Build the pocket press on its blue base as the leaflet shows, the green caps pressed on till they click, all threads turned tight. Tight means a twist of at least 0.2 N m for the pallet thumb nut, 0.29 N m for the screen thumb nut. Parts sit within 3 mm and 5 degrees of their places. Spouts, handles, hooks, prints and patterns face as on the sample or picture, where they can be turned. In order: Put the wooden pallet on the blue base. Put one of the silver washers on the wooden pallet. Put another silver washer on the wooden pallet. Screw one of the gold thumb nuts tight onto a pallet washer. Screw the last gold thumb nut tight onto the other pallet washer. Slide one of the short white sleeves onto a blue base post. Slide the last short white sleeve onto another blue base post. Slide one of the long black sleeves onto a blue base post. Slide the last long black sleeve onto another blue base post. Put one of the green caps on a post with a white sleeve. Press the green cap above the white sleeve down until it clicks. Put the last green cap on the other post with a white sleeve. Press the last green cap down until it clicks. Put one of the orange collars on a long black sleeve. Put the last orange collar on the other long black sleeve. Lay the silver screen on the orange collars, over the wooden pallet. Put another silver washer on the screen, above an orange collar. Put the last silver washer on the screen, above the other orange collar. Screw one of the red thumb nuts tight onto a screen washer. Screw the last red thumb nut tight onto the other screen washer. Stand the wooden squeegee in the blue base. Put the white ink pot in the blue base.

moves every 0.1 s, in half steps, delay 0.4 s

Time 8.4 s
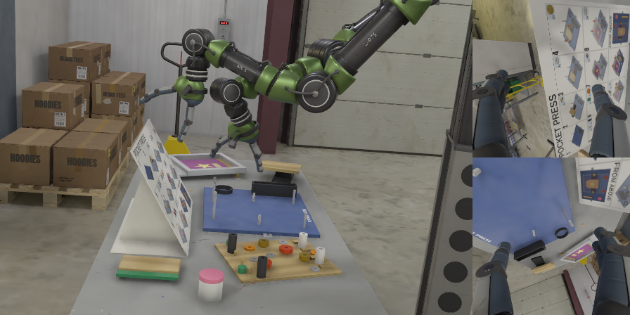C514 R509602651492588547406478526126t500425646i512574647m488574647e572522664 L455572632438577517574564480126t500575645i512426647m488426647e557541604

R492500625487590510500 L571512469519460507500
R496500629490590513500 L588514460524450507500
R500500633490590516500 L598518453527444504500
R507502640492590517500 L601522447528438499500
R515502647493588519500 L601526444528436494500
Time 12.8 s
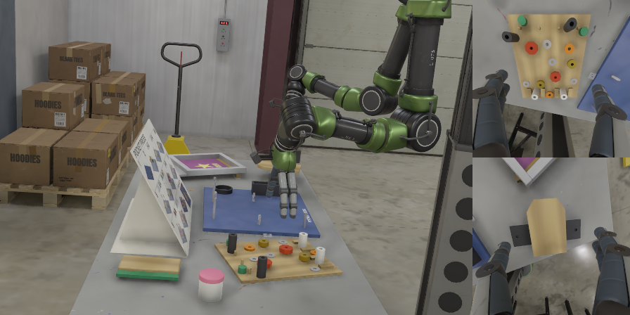C514 R554606764487598517520486597126t500425646i512574647m488574647e626557710 L535608575500600500477500597126t500575645i512426647m488426647e618558592

hold
hold
hold
hold
R501510501497500497500
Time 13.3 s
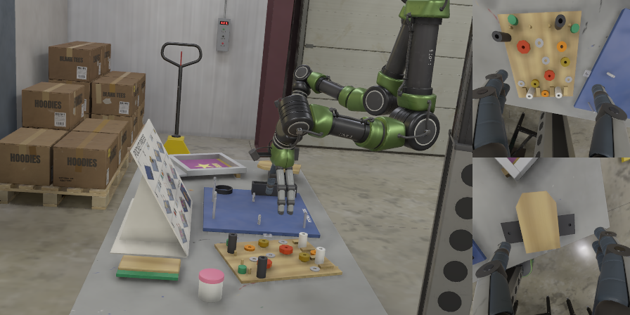C514 R559606768487598517522486596126t500425646i512574647m488574647e629557712 L534607580500600500479500598126t500575645i512426647m488426647e617558594

R497524497493500496500
R491544495488500492500
R488564492484498488500
R486576492481498485500
R487580490478498485500
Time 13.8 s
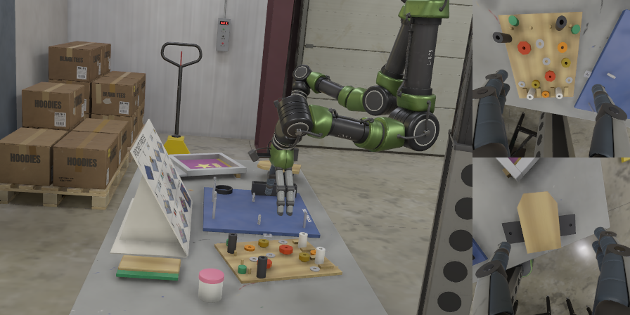C514 R559606767487598517522486596126t500425646i512574647m488574647e628557712 L534607579500600500479500598126t500575645i512426647m488426647e617558594

R488570492480498486500
R493552493486500489500
R496532496491500495500
hold
hold
